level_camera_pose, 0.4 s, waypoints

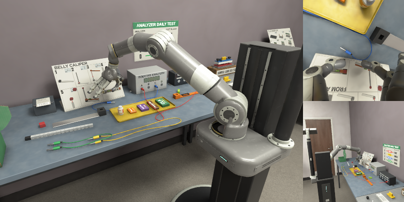R -279 502 1181, -25 97 8, -66 -11 -74, 40, tips 0 -33 158, 30 124 157, 0 31 160, -30 125 157. Base. Camera 604, 0 43 90, 100 1 0
R430626545475597508434489426040t500500500i500500500m500500500r500500500 B500500500

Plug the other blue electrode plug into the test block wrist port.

R426644553475596508434489426040t500499500r500499500
